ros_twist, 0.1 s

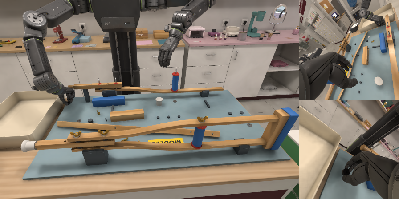R 444 -280 53, 0 0 -100, -97 26 0, 15, tips 13 26 104, 20 54 105, 5 53 105, -8 34 49, -18 34 44. L 475 231 264, 0 -1 -100, -71 70 0, 31, tips 13 -17 105, 18 -61 105, 4 -61 106, -10 -61 103, -23 -63 92. Base. Camera 1206 109 551, -83 5 -55, 7 100 -1

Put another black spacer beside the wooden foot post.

right_twist: {linear: {x: 0.093, y: 0.210, z: 0.091}, angular: {x: 0.00, y: 0.00, z: 0.00}}
right_gripper: {position: 0.000}
right_thumb: {thumb_x: 0.010, thumb_y: 0.015, thumb_z: -0.005}
right_index: {index_x: -0.002, index_y: -0.012, index_z: -0.008}
right_middle: {middle_x: 0.001, middle_y: -0.017, middle_z: -0.008}
right_ring: {ring_x: 0.002, ring_y: 0.017, ring_z: -0.015}
right_little: {little_x: -0.003, little_y: 0.010, little_z: -0.009}
left_twist: {linear: {x: 0.000, y: 0.000, z: 0.000}, angular: {x: 0.00, y: 0.00, z: 0.00}}
left_gripper: {position: 0.031}
left_thumb: {thumb_x: 0.000, thumb_y: 0.000, thumb_z: 0.000}
left_index: {index_x: 0.000, index_y: 0.000, index_z: 0.000}
left_middle: {middle_x: 0.000, middle_y: 0.000, middle_z: 0.000}
left_ring: {ring_x: 0.000, ring_y: 0.000, ring_z: 0.000}
left_little: {little_x: 0.000, little_y: 0.000, little_z: 0.000}
cmd_vel: {linear: {x: 0.000, y: 0.000}, angular: {z: 0.00}}
